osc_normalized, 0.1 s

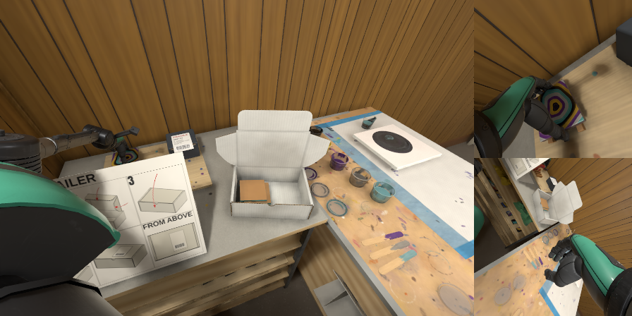R 384 -318 293, 24 -8 -97, 35 94 1, 25, tips 15 27 124, 21 67 125, 4 66 125, -13 67 122, -27 69 109. L 419 754 40, 1 2 -100, -63 -78 -2, 96, tips 15 14 122, 21 -102 125, 4 -101 125, -13 -101 121, -28 -97 106. Base. Head 29 40. Camera 92 41 603, 64 37 -67, 48 -88 -2

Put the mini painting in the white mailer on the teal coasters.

[0.000, 0.000, 0.000, 0.000, 0.000, 0.000, 0.48, 0.000, 0.000, 0.000, 0.000, 0.000, 0.000, 0.000, 0.000, 0.000, 0.000, 0.000, 0.000, 0.000, 0.000, 0.000, 0.000, 0.000, 0.004, 0.000, 0.000, 0.000, -0.79, 0.000, 0.000, 0.000, 0.000, 0.000, 0.000, 0.000, 0.000, 0.000, 0.000, 0.000, 0.000, 0.000, 0.000, 0.000, 0.000, 0.000, 0.000, 0.000, 0.000]
